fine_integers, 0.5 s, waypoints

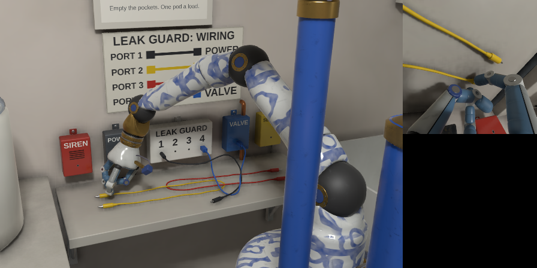R 508 402 12, -2 36 -93, -4 93 36, 26, tips 0 28 103, 15 9 133, -15 9 132. Camera -657 500 613, 90 -27 -35, -29 -96 1
50770,40228,1218,672,-30747,-5800,2559,0,2811,10256,1485,855,13283,-1476,874,13239

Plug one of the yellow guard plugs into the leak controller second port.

50801,40267,3,660,-30779,-5824,2532,0,2811,10106,1478,855,13322,-1512,905,13240
